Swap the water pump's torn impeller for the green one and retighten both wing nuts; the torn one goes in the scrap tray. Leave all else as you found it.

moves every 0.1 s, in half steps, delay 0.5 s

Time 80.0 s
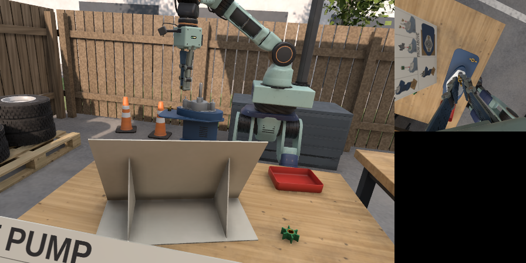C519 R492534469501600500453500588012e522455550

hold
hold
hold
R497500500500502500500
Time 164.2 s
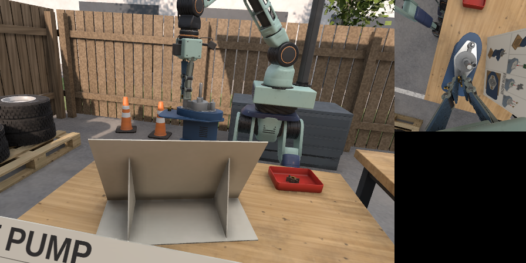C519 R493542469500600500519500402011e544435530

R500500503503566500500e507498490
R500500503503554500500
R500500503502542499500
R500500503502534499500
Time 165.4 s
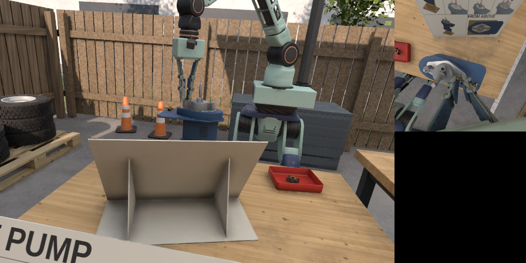C519 R493542469500600499408499460012e550433524

R500486500
R500470500500494500503
R500460500500462500500
R497460502500428500500
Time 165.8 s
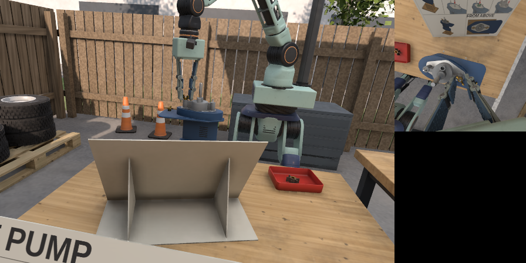C519 R493542469500600499408499462025e550432524

R486476508500408500500
R475494513502400499500e473512524
R470504516500398500500e466518524
R468506518500398500500e467518526
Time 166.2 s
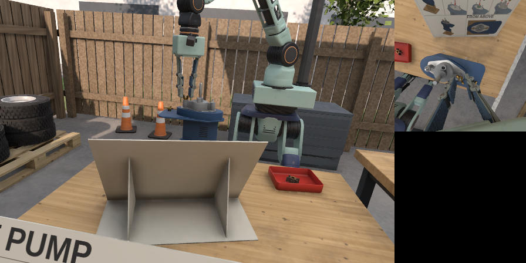C519 R493538469500600499410499457027e551431525

R470508516500396500500e467518523
R470512516500396500500e467520523
R474518516500398500500e468520525
R478520513500400500500e467522523
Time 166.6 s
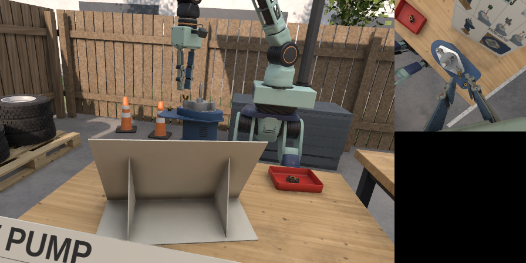C519 R489533471500600500457500410028e547433530

R480524509500398500500e467524523
R481528508498400501500e469526522
R486528508498408501500e473524521
R490524507500424500500e477522516
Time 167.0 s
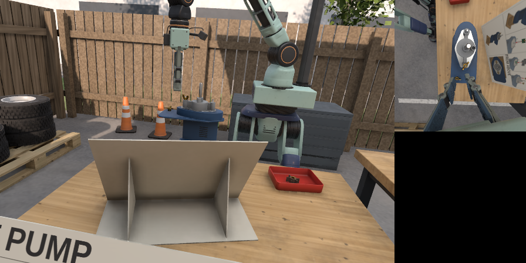C519 R484535475500600500524500403028e541436534

R495516503500456500500
R498506501501484502500
hold
hold
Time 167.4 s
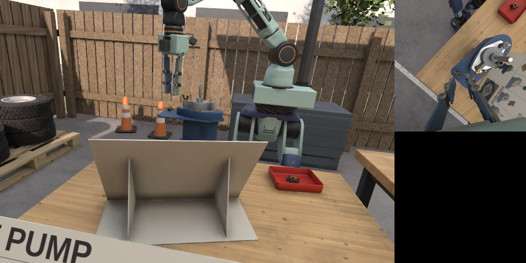C519 R479541477500600500588500453028e533443540

hold
hold
hold
R500516500499500498500
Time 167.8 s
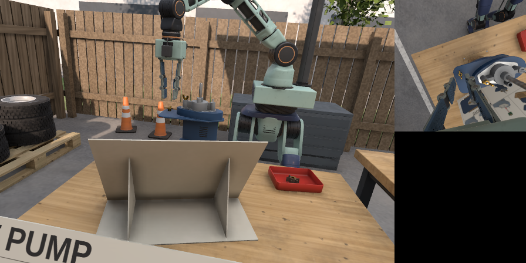C519 R478544478500600500598500479028e531444541

R501532502499502498500
R501540502
R500536500
R500534500
R500530500
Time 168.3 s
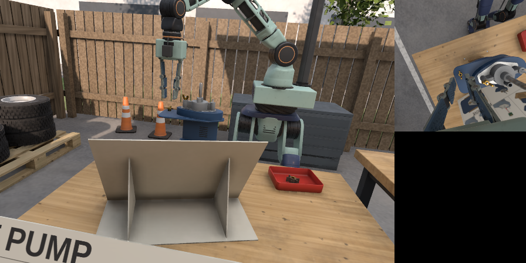C519 R478545478500600500598500479028e531445541

R502516499
hold
hold
R498500501500500500472
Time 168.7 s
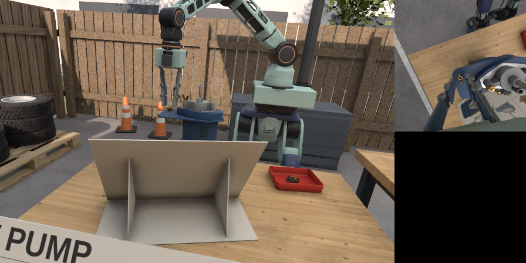C519 R478552478500600500598500478028e529447540

hold
R500500500
hold
hold
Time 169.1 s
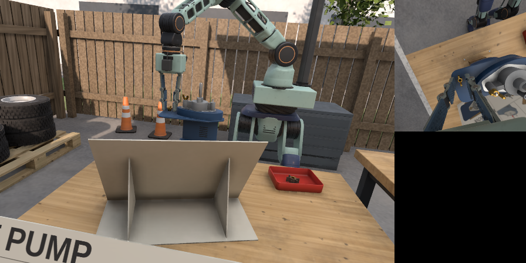C519 R478555478500600500598500478028e528448540

hold
hold
hold
R500482500
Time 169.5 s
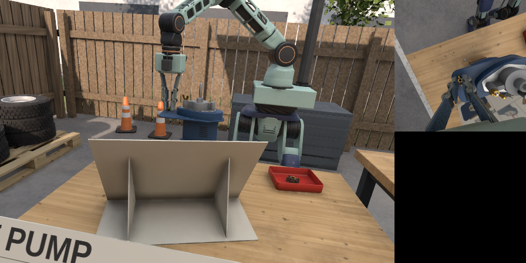C519 R478555478500600500598500478012e528448540

R502464499500492500500
R510444497500458500500e511484519
R521432492500424500500e511484526
R529428492500402500500e514484527
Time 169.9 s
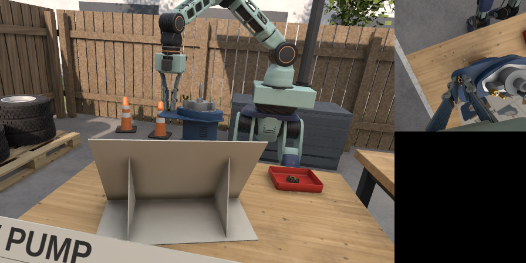C519 R478555478500600500598500478012e528448540

R536432489500394500500e513486525
R545440488500392500500e512486524
R552446483500392500500e509488520
R558454481502394499500e507492517
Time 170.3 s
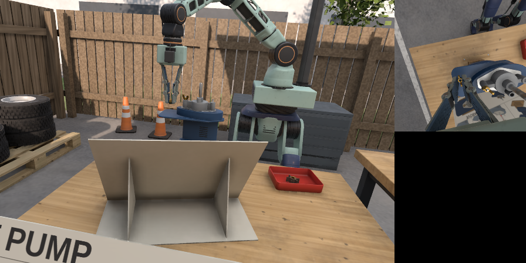C519 R479546478500600500600500499012e530446542

R561460482502392499500e503496515
R567470480499390498500e500500514
R568482479499392498500e494506512
R565498478500394500500e486516508
